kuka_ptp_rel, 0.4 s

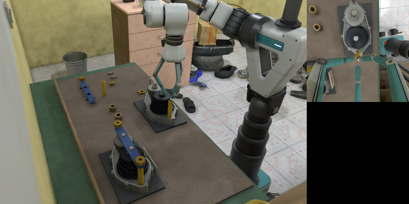R joints 124 44 -110 114 -70 84 104, 423 -119 1020, 0 0 -100, -78 63 0, 24, tips 0 -19 199, 16 9 199, -16 9 199. Torso joints 314. Base. Camera 912 560 1563, -42 -70 -57, -86 51 1

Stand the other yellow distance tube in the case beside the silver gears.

PTP_REL {A1 -0.04, A2 0.18, A3 0.01, A4 -0.01, A5 -0.07, A6 0.08, A7 -0.15}
